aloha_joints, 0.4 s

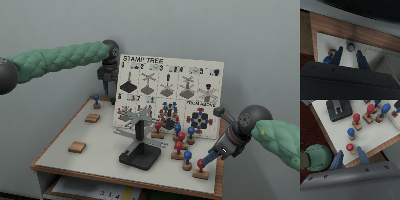R joints 79 63 -82 111 -75 60 -37, 743 -248 100, 11 56 -82, 98 -19 0, 43. L joints 92 21 -104 40 102 -83 28, 1082 277 66, -1 0 -100, 17 -99 0, 43. Torso joints 596. Camera -49 -377 726, 81 33 -48, 37 -93 -1
[1.606, 0.359, -1.816, 0.694, 1.772, -1.444, 0.487, 0.39, 1.382, 1.098, -1.435, 1.933, -1.315, 1.055, -0.650, 0.39, 0.596]

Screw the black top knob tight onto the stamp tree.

[1.603, 0.356, -1.816, 0.691, 1.768, -1.439, 0.488, 0.39, 1.381, 1.097, -1.435, 1.932, -1.315, 1.055, -0.651, 0.39, 0.596]
